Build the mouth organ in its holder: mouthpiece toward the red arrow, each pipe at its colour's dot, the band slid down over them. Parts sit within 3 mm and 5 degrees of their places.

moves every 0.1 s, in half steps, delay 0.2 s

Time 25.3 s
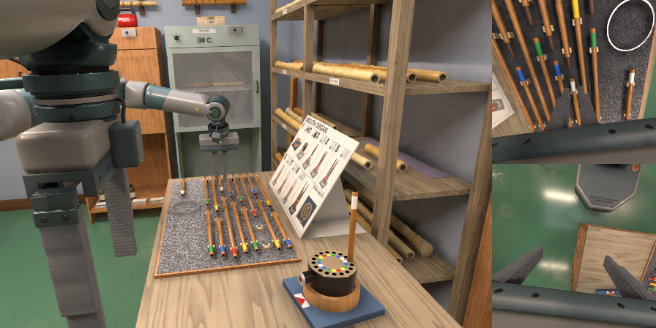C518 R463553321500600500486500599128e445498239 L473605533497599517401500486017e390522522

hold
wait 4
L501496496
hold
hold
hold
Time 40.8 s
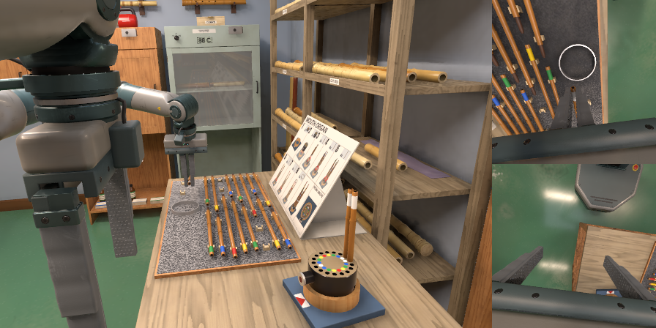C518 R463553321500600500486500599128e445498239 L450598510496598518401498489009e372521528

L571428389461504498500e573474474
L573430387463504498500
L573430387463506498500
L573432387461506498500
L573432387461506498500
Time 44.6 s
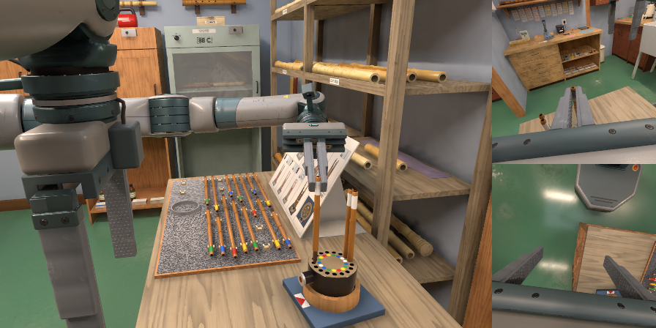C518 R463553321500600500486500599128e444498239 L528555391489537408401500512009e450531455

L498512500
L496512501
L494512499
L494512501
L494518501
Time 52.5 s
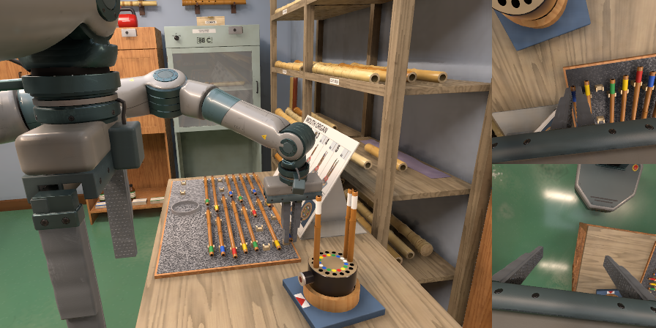C518 R463553321500600500486500599128e444498239 L522608438498599514401500486009e448517462

L509392466453502496500
L508392464453502496500
L508396462453502496500
L508398462453502496500
L508400464452502494500
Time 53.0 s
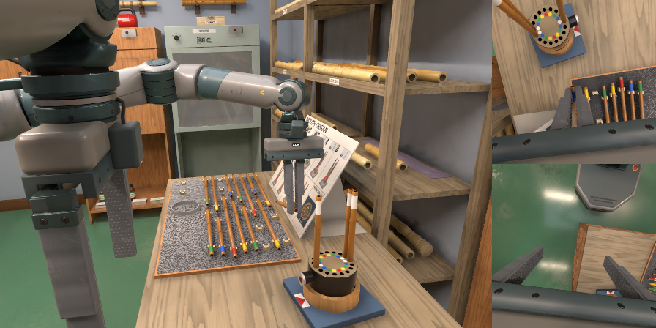C518 R463553321500600500486500599128e444498239 L524585431501598482401499488009e443511471

L508402464452502494500
L507408466452502494500
L506412465453502496500
L508418464453504496500
L509422466455502495500
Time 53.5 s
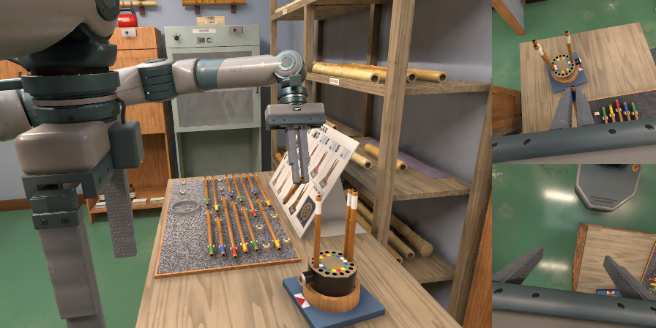C518 R463553321500600500486500599128e444498239 L526564423504586449401499490009e440511476

L507432466453502496500
L507438468452502494500
L507448468452502494500
L507458468452502494500e512542488
L507466468453502496500
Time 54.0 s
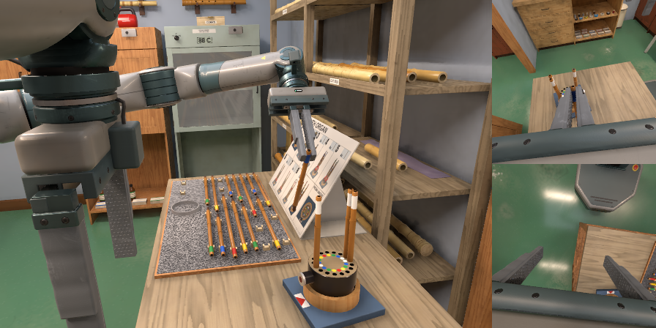C518 R463553321500600500486500599128e444498239 L529548416505563423400498492009e441516476

L507472468453502496500
L507478468453502496500
L510484464457502495500
L518490450467500495500
L523496433479500497500
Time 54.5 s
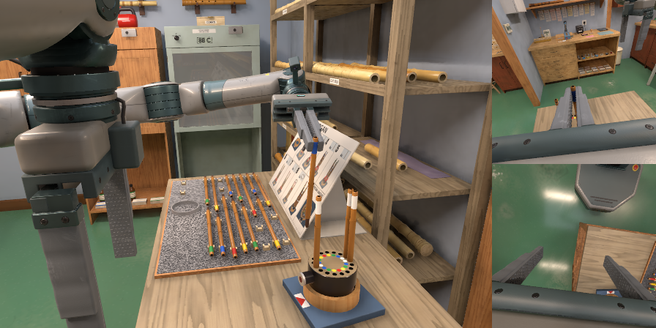C518 R463553321500600500486500599128e444498239 L531541409505533406400499494009e442526475

L517498420
L505500420
L487500433
L473502448
L470510468
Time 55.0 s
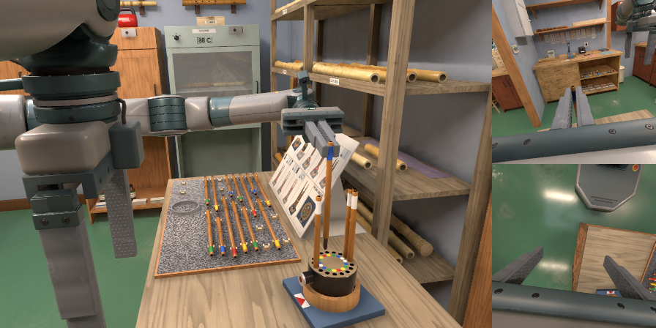C518 R463553321500600500486500599128e444498239 L535540395505518402400500495009e446533466

L474516480
hold
L491506495
hold
hold
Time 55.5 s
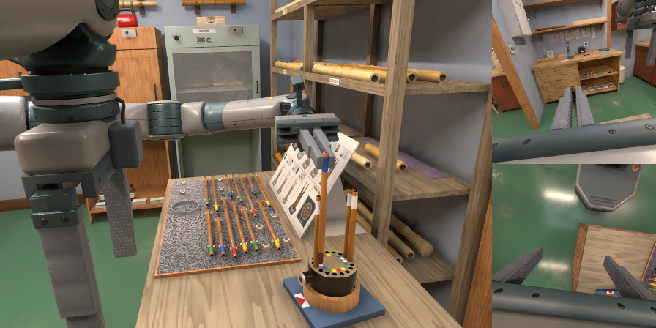C518 R463553321500600500486500599128e444498239 L531543388505518402400500494009e443537471

hold
L498504502
L500510500
L500514500
L498512500
L498510500
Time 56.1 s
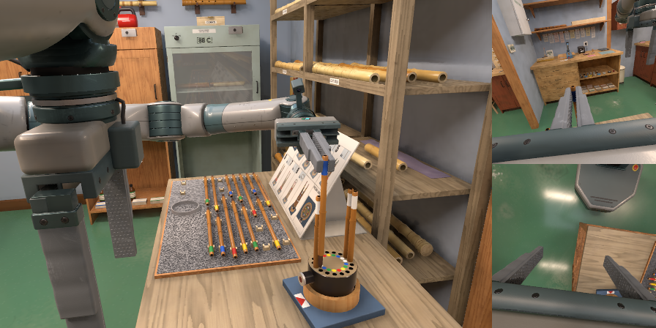C518 R463553321500600500486500599128e444498239 L531544388505518402400500494009e443537471

L496512501
L496520501
L496526501
L498532500
L498530500
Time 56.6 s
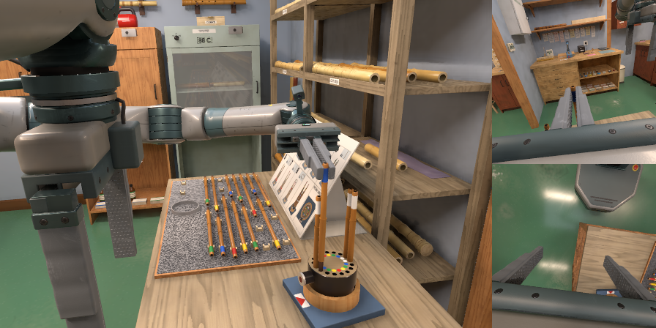C518 R463553321500600500486500599128e444498239 L531548388505518402400500495009e443539471

L496522501
hold
L496502501
hold
L498500500500500500500
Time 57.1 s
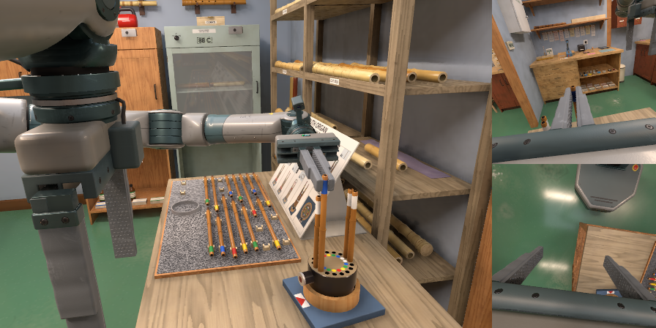C518 R463553321500600500486500599128e444498239 L531553388505518402400500495009e443542470

hold
L498500498500500500510
L496500499500500500508
hold
L496498501
L497486505
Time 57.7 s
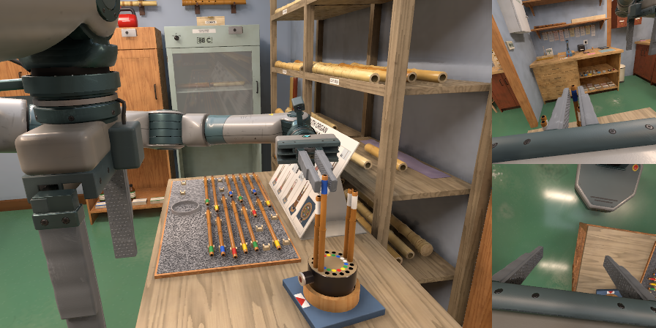C518 R463553321500600500486500599128e444498239 L531553387505518402400500495017e443543470

L496464511e504474499
L487454520508500499500
L473464531520500501500
L458490539533498503500
L448514543541498505500
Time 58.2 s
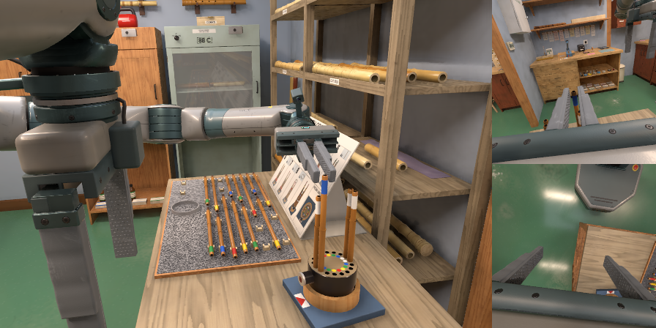C518 R463553321500600500486500599128e444498239 L530548389505520402400500495017e443539471

L444532544547498504500
L444540544549498504500
L442542544550498506500
L442544544548498506500
L443548546548498506500
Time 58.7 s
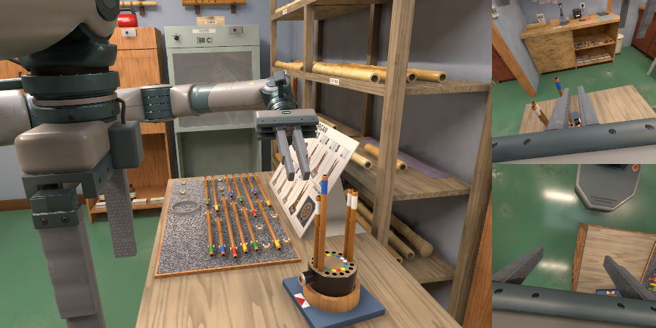C518 R463553321500600500486500599128e444498239 L520553398506550413400500493017e436527485

L443550546550500506500
L443552548550500506500
L443554546550498506500e483444509
L443558548549498504500e488450504
L443560548549498504500e490450500
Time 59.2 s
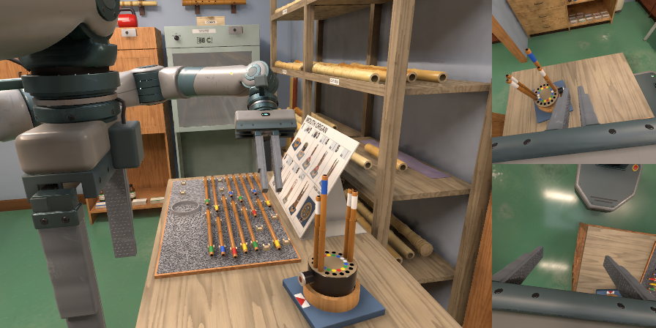C518 R463553321500600500486500599128e444498239 L508564408505577436400498491017e430515491

L441562550550498506500
L441564550548498506500
L441568550550498506500
L443570550550500506500
L443572550550498506500
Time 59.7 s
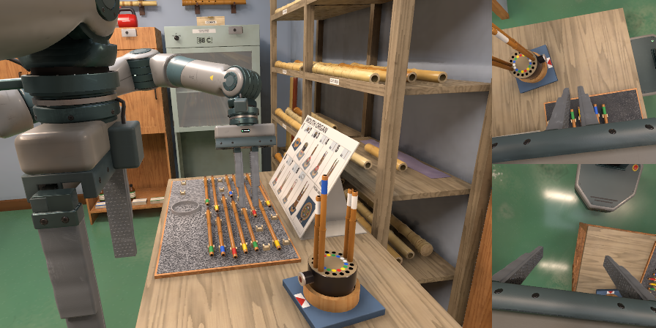C518 R463553321500600500486500599128e444498239 L496578419503595468401499488017e427505493

L443572550548498506500
L443576550547498504500e525490466
L445578548545498505500e531492456
L456578538537498504500e532506460
L471572523525500504500
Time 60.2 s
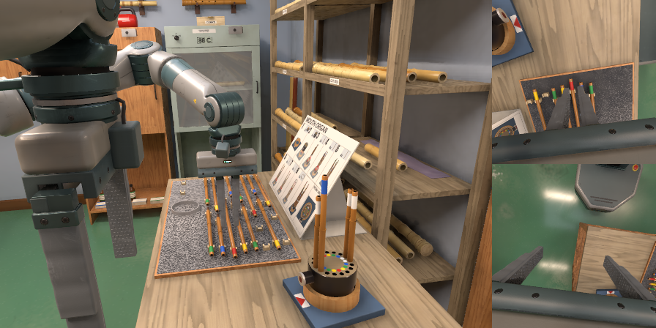C518 R463553321500600500486500599128e445498239 L484594430500600503401500487017e429500488

L486556510
L492532503
hold
hold
L498498500
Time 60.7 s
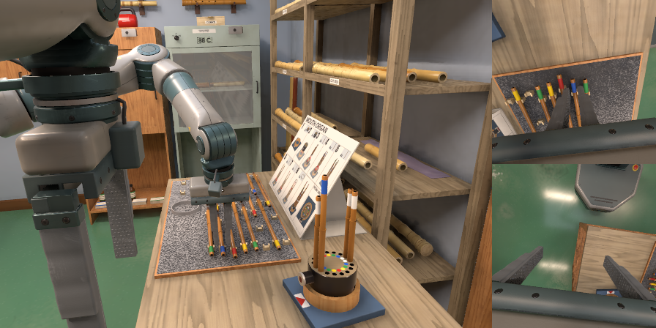C518 R463553321500600500486500599128e445498239 L480607434498598518401500486017e434503483

hold
hold
hold
L498510500500500498497
L500520498
L498530498
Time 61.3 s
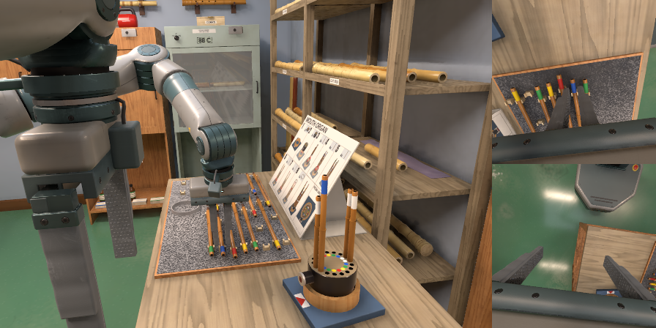C518 R463553321500600500486500599128e444498239 L480607434498598518401500487015e434503483

L500530500500500500500
L498530500
L498524500
L498516500
hold
